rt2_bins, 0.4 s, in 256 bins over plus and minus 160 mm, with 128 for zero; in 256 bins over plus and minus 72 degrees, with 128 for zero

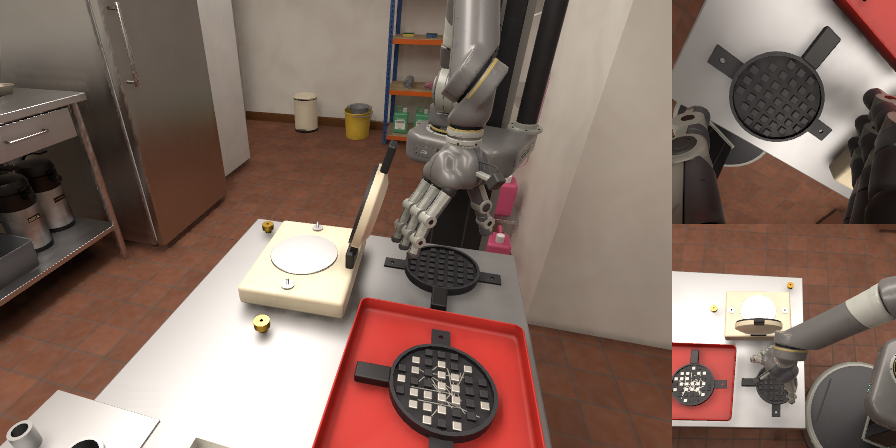R 461 162 100, 7 2 -100, 83 -55 5, 152, tips 0 -93 176, 30 91 178, 0 90 178, -30 90 179. Base. Camera 1097 368 497, -69 -51 -51, -60 80 0

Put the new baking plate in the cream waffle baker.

0 121 126 120 126 132 144 0 128 128 128 128 128 128 128 128 128 128 128 128 128 128 128
